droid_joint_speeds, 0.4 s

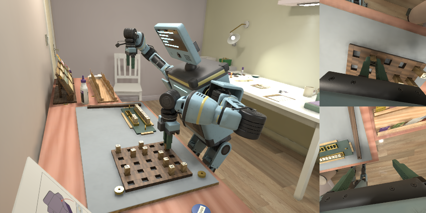R joints 168 62 -105 105 -55 116 -132, 365 -350 1257, 0 0 -100, 0 -100 0, 110. L joints 124 74 -89 121 -82 98 -130, 397 359 1035, 0 0 -100, -3 100 0, 16. Torso joints 437. Base. Camera 761 1087 1509, -38 -86 -35, -92 39 4

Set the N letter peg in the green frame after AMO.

[0.00, 0.00, 0.00, 0.00, 0.00, 0.00, 0.00, 0.00, 0.16, -0.10, 0.17, -0.10, 0.21, 0.25, 0.18, 1.00, 0.000, 0.000, 0.000, 0.000]
